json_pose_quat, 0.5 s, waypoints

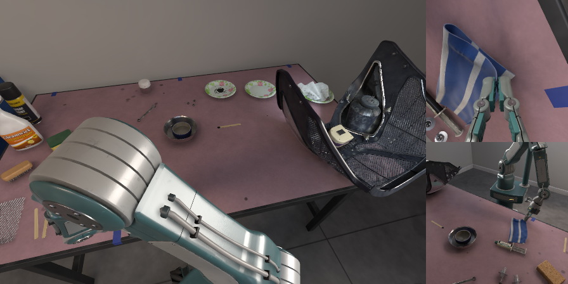R 374 256 821, 35 -36 -87, -60 63 -50, 2. Camera 12 123 1480, 60 -29 -75, -43 -90 0
{"arm": {"position": [0.374, 0.256, 0.821], "rotation": [0.100, -0.359, 0.896, -0.239], "gripper": 0.002}}

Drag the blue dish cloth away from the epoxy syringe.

{"arm": {"position": [0.368, 0.261, 0.844], "rotation": [0.099, -0.356, 0.899, -0.234], "gripper": 0.024}}
